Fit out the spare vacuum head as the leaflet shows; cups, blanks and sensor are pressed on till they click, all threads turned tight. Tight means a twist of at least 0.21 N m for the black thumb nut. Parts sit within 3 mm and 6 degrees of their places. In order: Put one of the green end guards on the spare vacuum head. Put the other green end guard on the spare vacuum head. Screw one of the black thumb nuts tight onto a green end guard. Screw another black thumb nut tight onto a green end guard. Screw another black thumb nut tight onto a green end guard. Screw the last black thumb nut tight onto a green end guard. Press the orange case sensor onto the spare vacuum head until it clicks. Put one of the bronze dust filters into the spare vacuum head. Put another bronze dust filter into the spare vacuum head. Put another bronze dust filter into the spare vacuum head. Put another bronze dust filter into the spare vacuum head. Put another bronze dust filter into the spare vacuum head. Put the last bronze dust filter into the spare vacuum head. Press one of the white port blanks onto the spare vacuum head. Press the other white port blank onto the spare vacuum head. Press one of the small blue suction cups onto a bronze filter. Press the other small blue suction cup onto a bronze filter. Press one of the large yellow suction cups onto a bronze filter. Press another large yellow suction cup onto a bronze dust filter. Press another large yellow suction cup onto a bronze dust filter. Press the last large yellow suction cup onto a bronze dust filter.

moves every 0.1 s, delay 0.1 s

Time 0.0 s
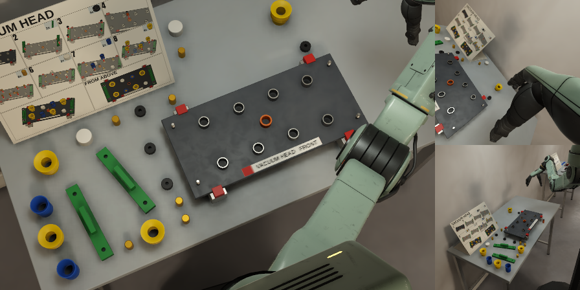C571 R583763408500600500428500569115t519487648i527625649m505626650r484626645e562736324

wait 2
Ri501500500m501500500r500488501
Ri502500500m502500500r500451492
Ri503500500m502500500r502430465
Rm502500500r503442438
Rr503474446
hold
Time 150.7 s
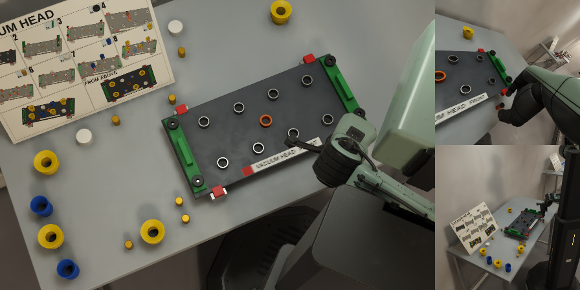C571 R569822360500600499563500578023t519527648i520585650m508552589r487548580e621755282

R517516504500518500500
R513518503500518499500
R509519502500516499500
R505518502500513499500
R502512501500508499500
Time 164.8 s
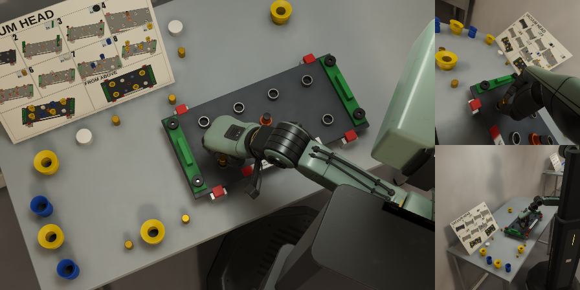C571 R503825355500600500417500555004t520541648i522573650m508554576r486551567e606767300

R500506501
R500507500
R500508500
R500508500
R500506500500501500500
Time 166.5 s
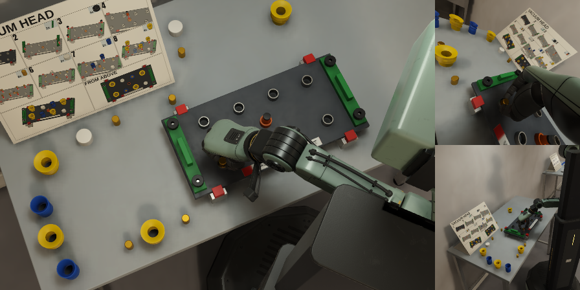C571 R503830355500600500417500556007t519538649i522575650m508554576r486551567e606768300

R498489498500494500500t501488500i498513499m500499504r500497508
R495481496500489500500t500492500i499507500m500499509r500497508
R490479492500486500500m500500507r500499507
R485483487500483500500m500500507
R481488484500482500500m500499504
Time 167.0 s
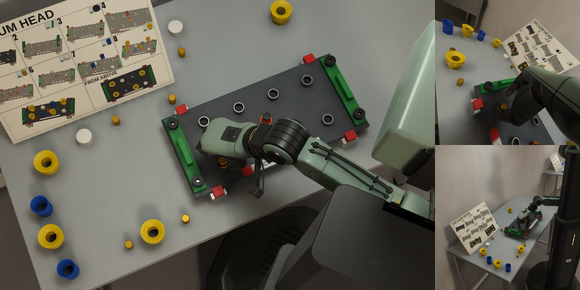C571 R500822352500600500408500540024t519527649i520587650m508552585r487548578e603769301

R480491483499482500500m500500503r500500501
R479493482499482500500m500500502r500500501
R479496481499482500500
R479498481499482500500
R479499482499482500500
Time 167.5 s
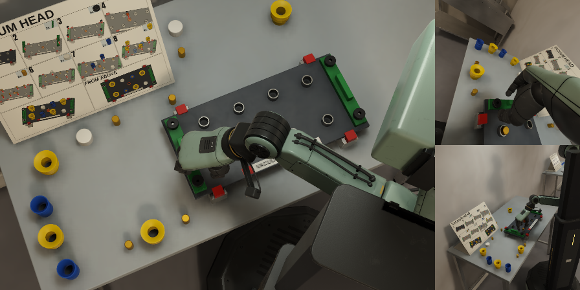C571 R489818343500600501400500506024t519526649i520586650m508552589r487548580e594772308

R478499481499482500500
R478500481499482500500
R479501481499482500500
R479501482499482500500
R479502482499482500500
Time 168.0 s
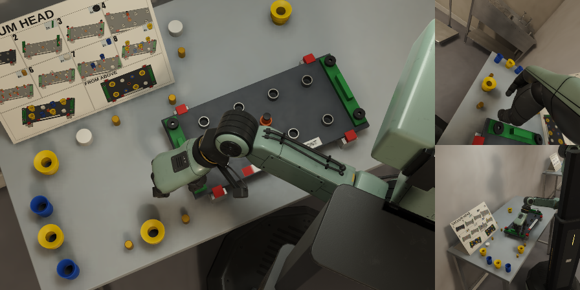C571 R477818332501600501404501472024t519526649i520586650m508552589r487548580e582774315

R479503482499482500500
R479503481499482500500
R479504481499482500500
R479505482499482501500
R480506482500483501500
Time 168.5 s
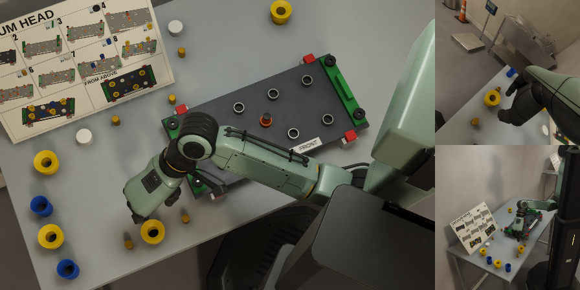C571 R465820322501600500419501441024t519526649i520586650m508552589r487548580e566774320

R480508483500483500500
R481510483499482500500
R481513484499482500500
R483516485500482500500
R486519488500483500500
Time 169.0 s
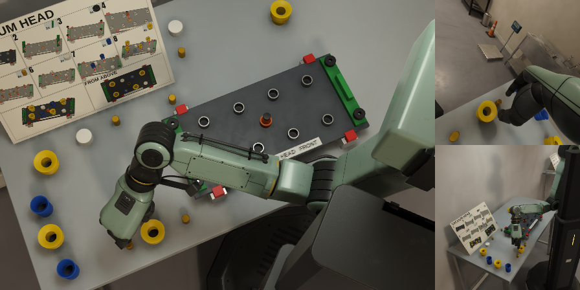C571 R454826313500600501444501417024t519526649i520586650m508552589r487548580e549771323

R489521491499483501500
R494520495499486501500
R498517498500490500500
R499510499500495500500
hold
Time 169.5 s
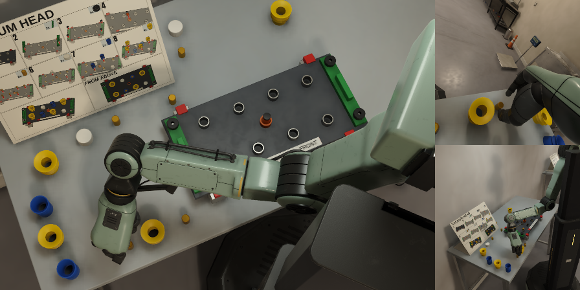C571 R450837310501600500468501405024t519526649i520586650m508552589r487548580e538768324

hold
hold
R500504500t500502500i500497500
R500508500t500505500i500494500
R500510500t500505500i500493500
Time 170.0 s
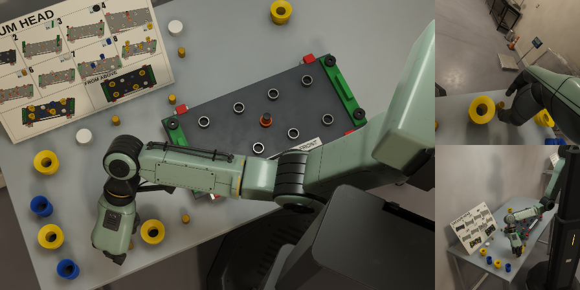C571 R450838310500600500468500405022t519528649i520585650m508552589r487548580e538768325

R500510500t500504500i501493500
R500508500t500504500i501493500
R500505500t500504500i501493500
Rt500504500i501493500
Rt500504500i501493500
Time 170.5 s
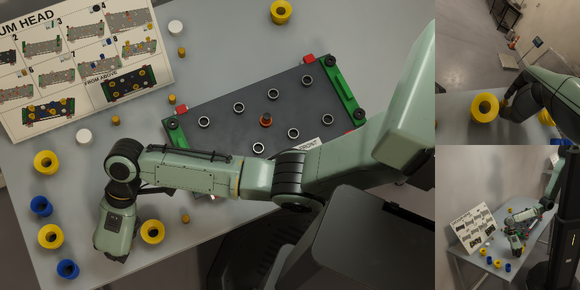C571 R450842310500600500468500405010t520534649i521574651m508552589r487548580e537767325

Rt500504500i501493500
Rt500501500i500497499
Rt501506498i501494497m500500499r500500499
Rt501511497i502490496m500500496r500500496
Rt501514496i502487496
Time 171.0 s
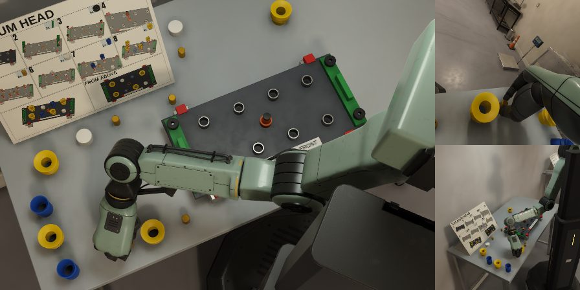C571 R450842310500600500468500405006t520536649i522569650m508552589r486548579e537767325

R500500500m500500496r500500496
Rm500500496r500500497
Rm500500496r500500497
R500498500m500500496r500501497
R500489500
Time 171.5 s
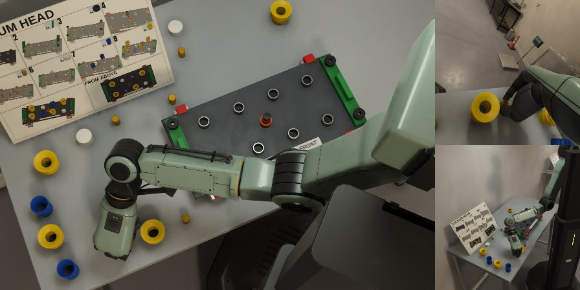C571 R450842310500600500468500405005t519537648i522569650m508552582r487548573e537767325

R502478501500501500500t502513497m500500496r500501497
R507468505500504500500
R514463511500508500500m500501497r500501497
R525467518500510500500
R533474524500510500500
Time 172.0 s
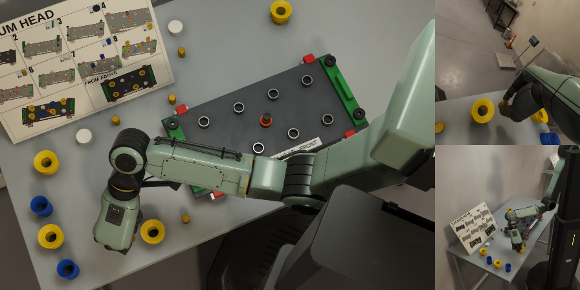C571 R454827313499600501460500408005t519537649i522569651m508553577r486550569e548771324

R537481528500510499500m500501499r500502499
R539486529500510499500
R540491530500510499500
R541494531500510499500
R541496531500510499500
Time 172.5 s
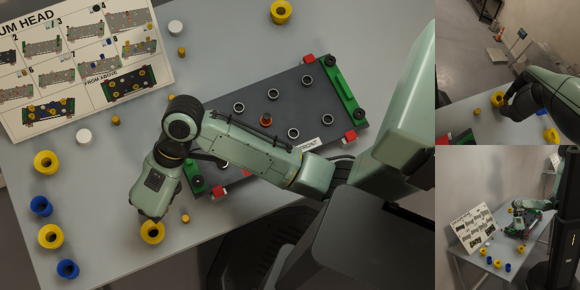C571 R475818328499600500443499418005t519537649i522569651m508554576r486552567e568774321

R541497531500510499500
R541499531500510498500
R541500531501510498500
R541500531501510499500
R541501531501510499500
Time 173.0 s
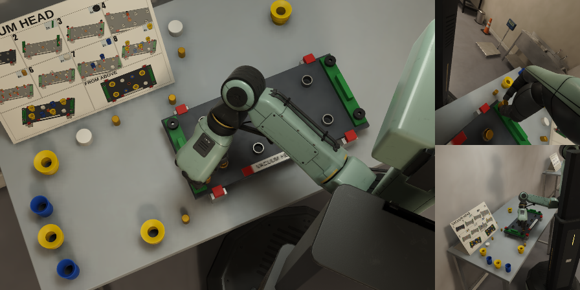C571 R498817345499600500428499430005t519537649i522569651m508554576r486552567e580774312

R541502531501510498500
R540503530501509498500
R535507527501509499500
R529511522501508499500t503512496
R520513515500505498500
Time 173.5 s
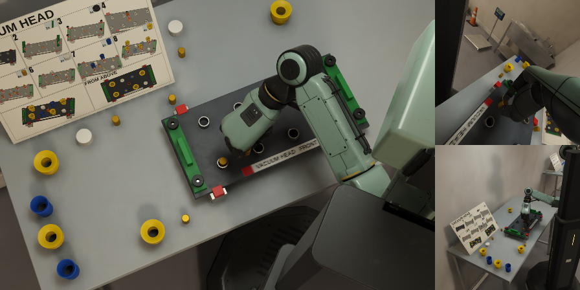C571 R519819360498600500417498445005t519537649i522569651m508554576r486552567e580773305

R510513508500503498500
R504509503
hold
hold
hold
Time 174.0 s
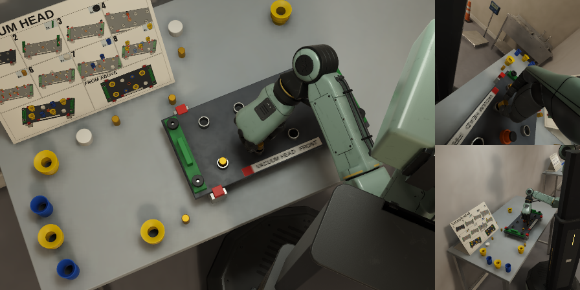C571 R523823363500600500415500448005t520537648i522569651m508554576r486552567e579773305

R500502500501500500500
R499504500
R499506500
R500507500
R500507500
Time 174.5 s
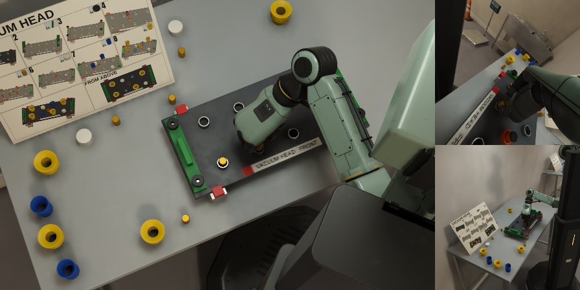C571 R523825363500600500415500448005t520537648i522569651m508554576r486552567e579773304

R500508500
R500507500
R500506500
hold
R500502500
